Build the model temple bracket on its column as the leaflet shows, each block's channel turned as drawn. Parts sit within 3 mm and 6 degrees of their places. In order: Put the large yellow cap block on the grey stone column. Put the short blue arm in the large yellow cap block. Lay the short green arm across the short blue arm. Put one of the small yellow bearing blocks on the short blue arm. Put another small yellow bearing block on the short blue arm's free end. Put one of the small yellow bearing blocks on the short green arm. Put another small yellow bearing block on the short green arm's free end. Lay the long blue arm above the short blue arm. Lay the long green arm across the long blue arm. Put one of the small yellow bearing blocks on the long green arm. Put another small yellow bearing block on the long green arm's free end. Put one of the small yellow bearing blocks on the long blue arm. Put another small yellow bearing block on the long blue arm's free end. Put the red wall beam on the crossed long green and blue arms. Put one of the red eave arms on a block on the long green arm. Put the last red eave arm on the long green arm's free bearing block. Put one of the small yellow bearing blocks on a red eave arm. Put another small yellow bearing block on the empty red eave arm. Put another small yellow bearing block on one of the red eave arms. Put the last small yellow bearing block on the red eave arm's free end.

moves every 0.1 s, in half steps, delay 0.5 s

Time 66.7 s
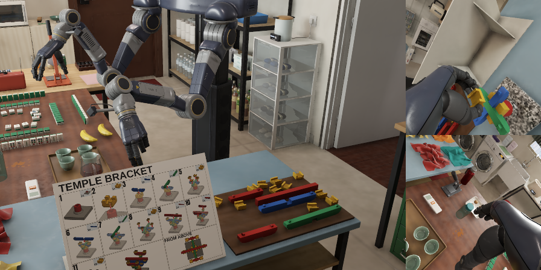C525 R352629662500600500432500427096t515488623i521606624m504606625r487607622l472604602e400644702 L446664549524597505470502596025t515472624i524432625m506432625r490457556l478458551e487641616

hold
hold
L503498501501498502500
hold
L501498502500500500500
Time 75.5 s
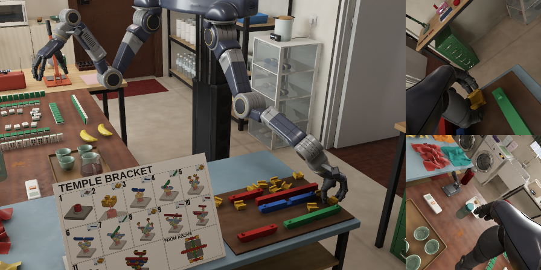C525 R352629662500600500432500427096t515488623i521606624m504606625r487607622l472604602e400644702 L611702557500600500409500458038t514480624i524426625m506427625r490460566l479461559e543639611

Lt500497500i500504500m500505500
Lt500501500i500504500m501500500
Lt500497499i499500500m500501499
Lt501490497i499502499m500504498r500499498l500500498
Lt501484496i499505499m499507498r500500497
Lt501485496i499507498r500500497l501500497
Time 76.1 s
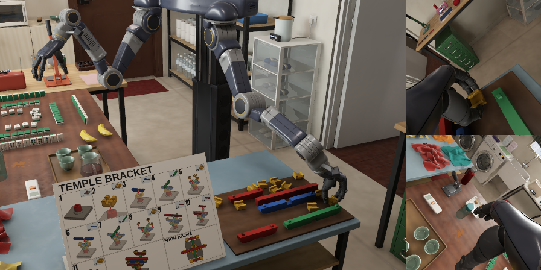C525 R352629662500600500432500427096t515488623i521606624m504606625r487607622l472604602e400644702 L611702557500600500409500458028t515475624i524432625m506433626r490460566l479461559e543639611

Lt501486497m499508498r500500497
Lm500508497r500500497l501499498
Lr500500497l500500498
Lr500500497l500500498
hold
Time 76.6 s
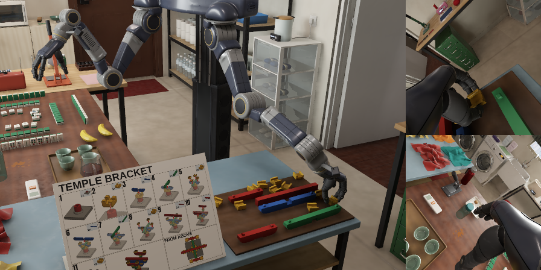C525 R352629662500600500432501427096t515488623i521606624m504606625r487607622l472604602e400644702 L611702557500600500409500458026t515473624i523432625m506433625r490460563l479461557e543639611

L500494504r500499497l500499498
L499478503
L492460502
L472450502500508500500r499499499l500499499
L446448504500518500500
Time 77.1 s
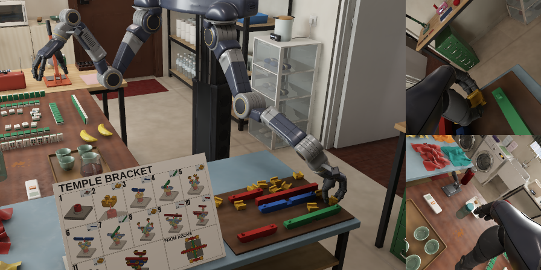C525 R352629662500600500432500427096t515488623i521606624m504606625r487607622l472604602e400644702 L611702557500600500409500458025t515474624i523433625m506434625r491460559l479461554e543639611

L422454504500526500500
L404464504500530500500t500485497r500499499l500499499
L395472504500534500500
L393478503501534502500
L393482503501534502500
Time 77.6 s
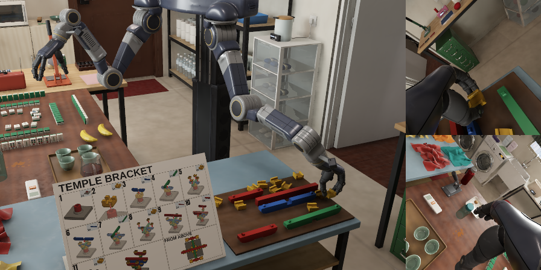C525 R352629662500600500432500427096t515488623i521606624m504606625r487607622l472604602e400644702 L605692557500600500407500464025t515474624i523433625m506434625r490459557l478459552e537644615

L393484503500536500500
L393484503500536500500
L393484503501534502500
L393484503501534502500
L393484503500536500500
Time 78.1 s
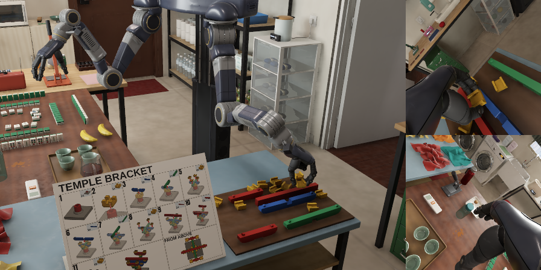C525 R352629662500600500432501427096t515488623i521606624m504606625r487607622l472604602e400644702 L577685557500600499400500494025t515474625i523433625m506434625r490458556l478458551e524655628

L393484503500536500500
L394484502501534502500
L394482502501534502500
L393484503501534502500
L393484503500534500500
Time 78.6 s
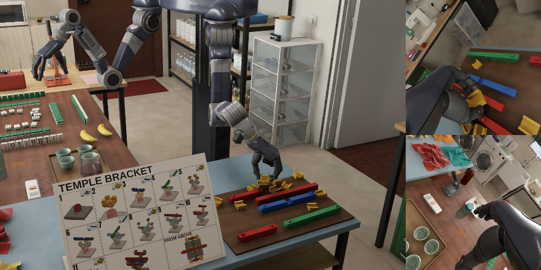C525 R352629662500600500432501427096t515488623i521606624m504606625r487607622l472604602e400644702 L547680557501600499404501528025t515474625i523433625m506434625r490458556l478458551e518659638

L394484502500534500500
L394482502500536500500e496496487
L394484502501536502500
L395484504501534502500
L395484504500534500500
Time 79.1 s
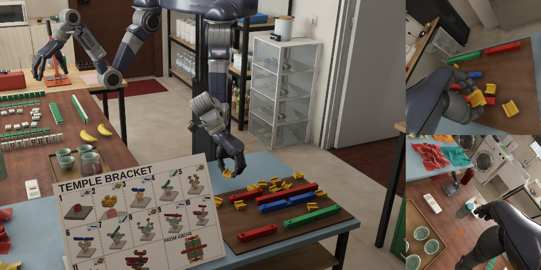C525 R352629662500600500432500427096t515488623i521606624m504606625r487607622l472604602e400644702 L517676557501600499418501557025t515474625i523433625m506434625r490458556l478458551e515660641

L399486502498532501500
L405488502499532503500
L417492503501528502500
L433496504500522500500
L456506501500514500500
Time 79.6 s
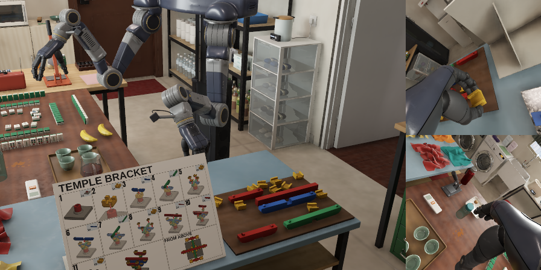C525 R352629662500600500432500427096t515488623i521606624m504606625r487607622l472604602e400644702 L488672557501600499441501581025t515474625i523433625m506434625r490458556l478458551e512658636

L476512501499508503500
L490508503499504503500
hold
hold
hold
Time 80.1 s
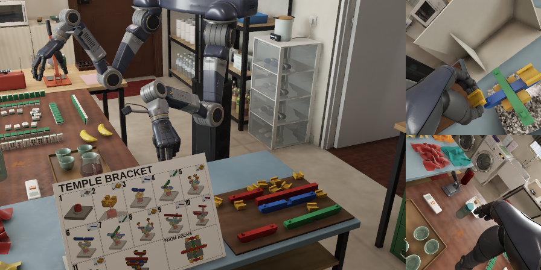C525 R352629662500600500432501427096t515488623i521606624m504606625r487607622l472604602e400644702 L466671557501600499462501592025t515474625i523433625m506434625r490458556l478458551e507656631

L503500501
hold
L504502500502498499500
L506504499
L504504500
L503504501
L501504502500498500500
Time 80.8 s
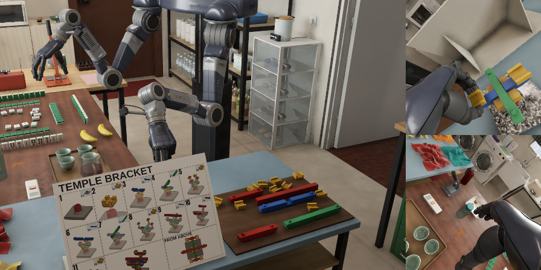C525 R352629662500600500432500427096t515488623i521606624m504606625r487607622l472604602e400644702 L465672557500600499463501593025t515474625i523433625m506434625r490458556l478458551e507656632

L501506502
L499506503
L500504504
hold
hold
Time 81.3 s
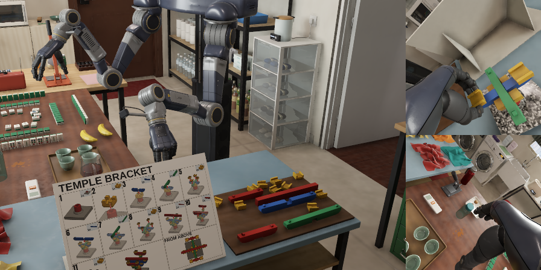C525 R352629662500600500432500427096t515488623i521606624m504606625r487607622l472604602e400644702 L466674557500600500462500592025t515474625i523433625m506434625r490458556l478458551e507656632

hold
Lt500485495i500505499m499507498r500499500
hold
L503500501
hold
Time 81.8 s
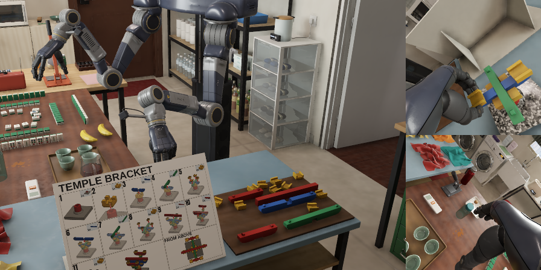C525 R352629662500600500432500427096t515488623i521606624m504606625r487607622l472604602e400644702 L466675558501600500461500592025t515474625i523433625m506434625r490458556l478458551e507657632

hold
Lt501489498i500505499m500506498
Lt500496499i500502499m500502499
Lt500501500i500499500m500499500
Lt500502500i500497500m500498500
Lt500503500i500496500m500497500
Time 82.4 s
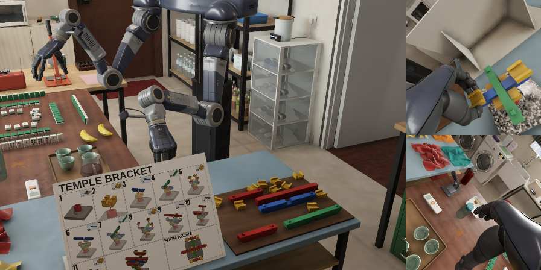C525 R352629662500600500432500427096t515488623i521606624m504606625r487607622l472604602e400644702 L466675557501600500461500592025t514473624i524433625m506433625r490457556l478458551e507657632

Lt500504500i500496500m500496500
Li500497500m500495500r500502503l500502503
Lt501503500r500502506l500501503
Li500499500r500501504l501502506
Lr500500502l501500503
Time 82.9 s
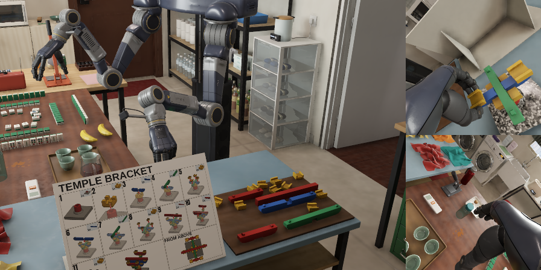C525 R352629662500600500432500427096t515488623i521606624m504606625r487607622l472604602e400644702 L466675557501600500461500592031t514476624i524430625m506431626r490457556l478458551e507657632

L501494502r500500502l500500503
L503478501l500500502
L504464500500502500500r500500502
L518466500500510500500r500500502
L535476499500520500500r500500502l500500501
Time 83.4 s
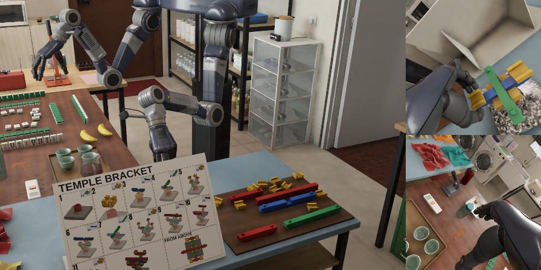C525 R352629662500600500432500427096t515488623i521606624m504606625r487607622l472604602e400644702 L466675557501600500461500592038t515480624i524427625m506426626r490459561l479460556e507657632

L549494496500526500500r500500502
L556510495500530500500
L559522494500532500500r500501501l501501501
L559526494500534500500r500501501
L560530495500534500500
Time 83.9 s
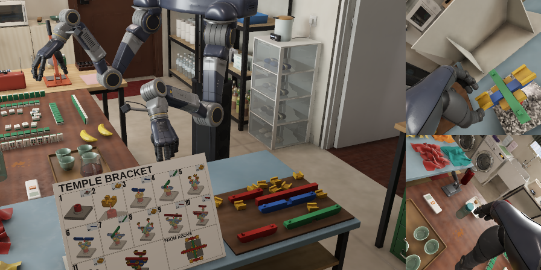C525 R352629662500600500432501427096t515488623i521606624m504606625r487607622l472604602e400644702 L469668557501600500469500595039t515480624i524427625m506426626r490459564l478460558e508657632

L560534495500534500500
L560534495498534501500
L560534495498534501500
L560536495500534500500
L560538495500534500500
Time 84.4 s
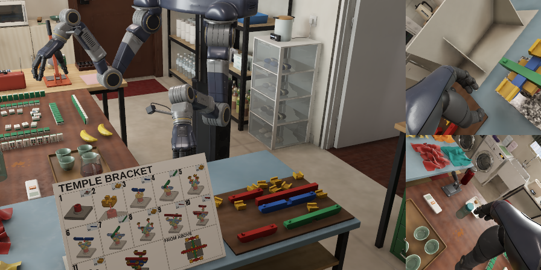C525 R352629662500600500432501427096t515488623i521606624m504606625r487607622l472604602e400644702 L485674555501600500499500600039t515480624i524427625m506426626r490460566l479461560e516660643

L556536495500532500500
L552534497500528500500
L545530496500524500500
L537526498500520500500
L527522500500516500500
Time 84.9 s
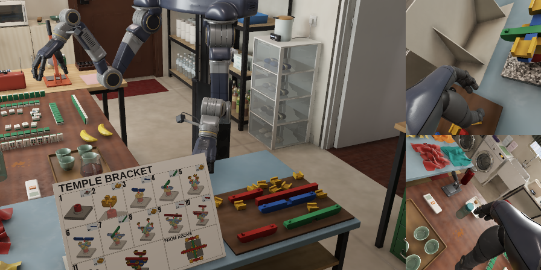C525 R352629662500600500432500427096t515488623i521606624m504606625r487607622l472604602e400644702 L501684554500600500531500595039t515480624i524427625m506426626r490460566l479461560e519662649

L518518500500512500500
L512510501
hold
hold
hold
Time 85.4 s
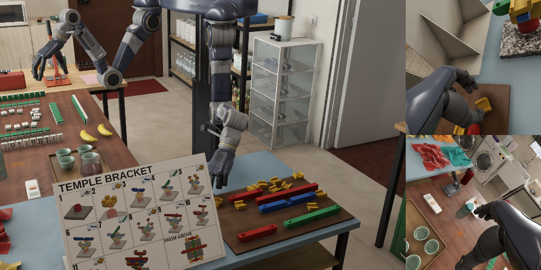C525 R352629662500600500432500427096t515488623i521606624m504606625r487607622l472604602e400644702 L512692553500600500551500586039t515480624i524427625m506426626r490460566l479461560e520661647

L498508501
L496518500
L498524501
L501524502
L501522502
L499518503
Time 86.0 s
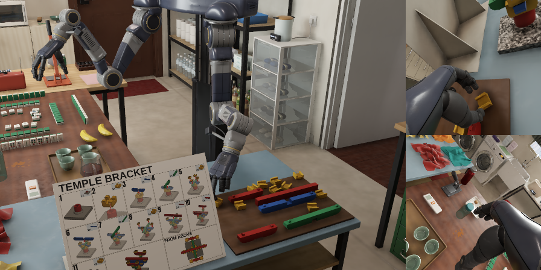C525 R352629662500600500432500427096t515488623i521606624m504606625r487607622l472604602e400644702 L514694552500600500553500585039t515480624i524427625m506426626r490460566l479461560e520661647

L501512502
L501506502
L501502502
hold
Lt500497500i500503500m500505499
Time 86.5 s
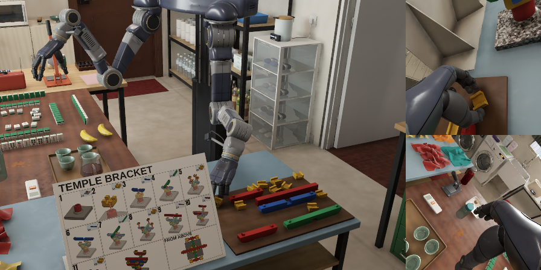C525 R352629662500600500432500427096t515488623i521606624m504606625r487607622l472604602e400644702 L513701552500600500553500585039t515480624i524427625m506426626r490460566l479461560e520661648

Lt500496500i500504500
Li500504500m500505500
Lt500497500i500504500m500504500
Lt500497500i500504500m500504500
Lt500497500i500504500m500505500
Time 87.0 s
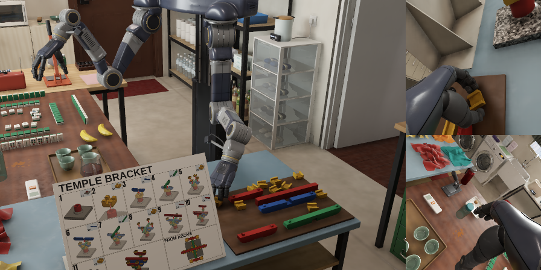C525 R352629662500600500432500427096t515488623i521606624m504606625r487607622l472604602e400644702 L513702552500600500553500585037t515479624i524427625m506427625r490460566l479461560e520661648

Lt500501500i500499500m501500500
Lt501494499i499501500m500502499r500500499l500500499
Lt501488497i499504499m500504498r500500497l500500497
Lt501484496i499507498m500507497
Li499507498r500500497l501500497
L501496502i499508498m500508498r500500497l501499497
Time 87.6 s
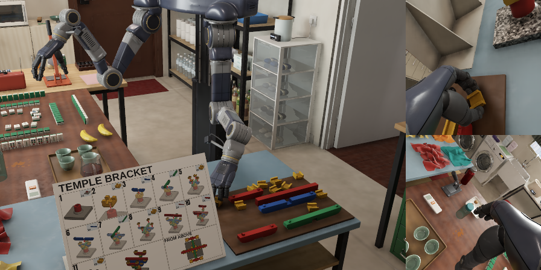C525 R352629662500600500432500427096t515488623i521606624m504606625r487607622l472604602e400644702 L513702552500600500553500585028t515476624i524433625m506434626r490460566l479461560e520661648

L501478502r500500497
L498456501r500500497l500500498
L488438499500504500500r500500497l500500498
L474428497500508500500
L452424492500516500500e512490461
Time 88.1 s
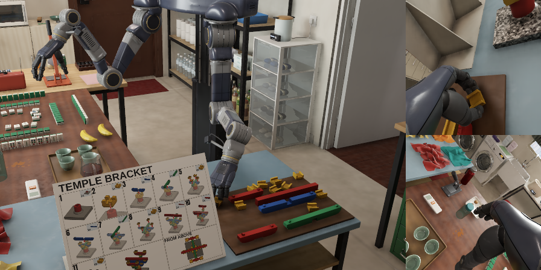C525 R352629662500600500432500427096t515488623i521606624m504606625r487607622l472604602e400644702 L513702552500600500553500585025t515474624i523433625m507434625r490460562l479461556e520661648

L429428488501524502500m499507497r499499498l500499499
L414442484501528502500
L405454484501532502500
L400464482498534501500r500498499l500499499
L398472483498534501500
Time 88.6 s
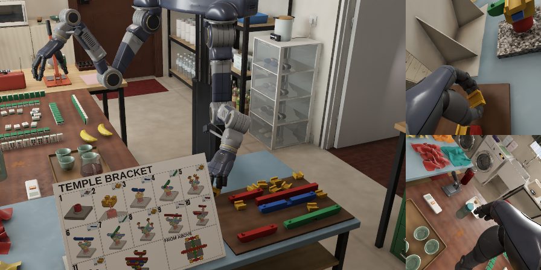C525 R352629662500600500432500427096t515488623i521606624m504606625r487607622l472604602e400644702 L509688551500600500556500583025t515474624i523434625m507434625r491460558l479460553e521660643

L399476484499532503500
L405480484499530503500
L420484486498526501500
L435490489498522501500
L455502495499516503500
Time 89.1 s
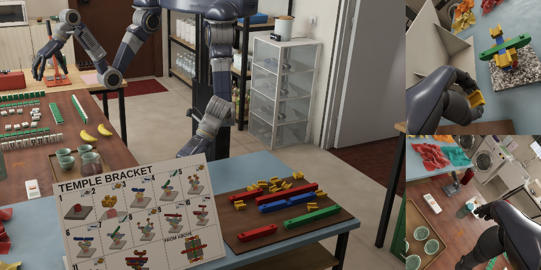C525 R352629662500600500432500427096t515488623i521606624m504606625r487607622l472604602e400644702 L483674546500600500578500563025t515474624i523434625m506434625r490458556l478459551e520655627

L475510499499508503500
L491508500
hold
hold
L501498502
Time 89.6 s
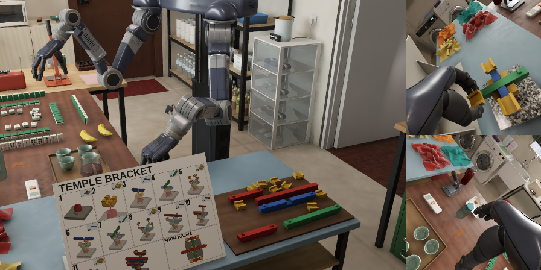C525 R352629662500600500432500427096t515488623i521606624m504606625r487607622l472604602e400644702 L461671542499600500591501541025t515474624i523434625m506434625r490458556l478458551e514648615

hold
L500500500
L500504500497502499500
L500504500
L501504502
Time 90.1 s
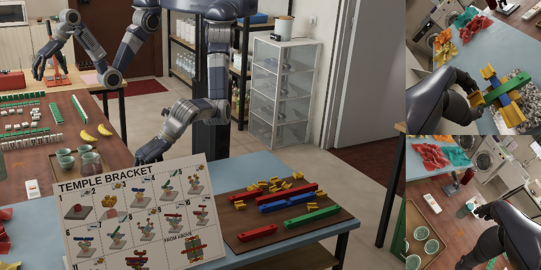C525 R352629662500600500432500427096t515488623i521606624m504606625r487607622l472604602e400644702 L459672541498600500592502539025t515474624i523434625m506434625r490458556l478458551e514648615

L502504504
L502506504
L502506504
L502504504
hold
hold
